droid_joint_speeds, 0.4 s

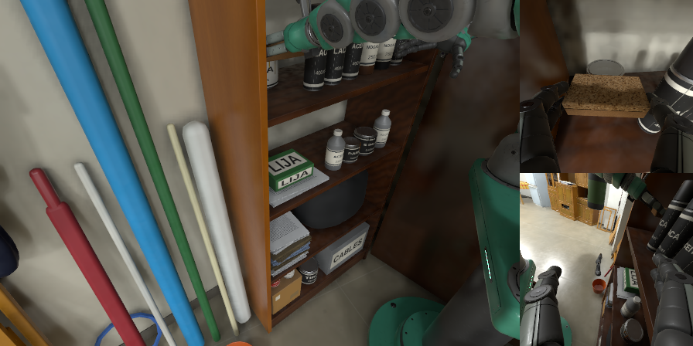R joints 51 -3 6 35 53 30 -54, 386 -158 749, 41 86 -30, 91 -36 22, 126, tips 0 -75 146, 12 74 147, -12 74 147. L joints -23 0 29 25 -35 6 65, 701 60 804, 73 -57 -38, -62 -78 0, 105, tips 0 62 146, 12 -60 147, -12 -60 147. Camera 433 683 950, 38 -70 -61, -89 -46 -4

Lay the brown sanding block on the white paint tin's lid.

[0.00, 0.00, 0.00, 0.00, 0.00, 0.00, 0.00, 0.00, 0.000, 0.000, 0.000, 0.000, 0.000, 0.000, 0.000, 0.000, 0.000, -0.52, 0.09, 0.03, -0.17, 0.10, 0.05, -0.14, 0.28, 0.000, 0.000, 0.000, 0.000, 0.000, 0.000, 0.000, 0.000, 0.000]
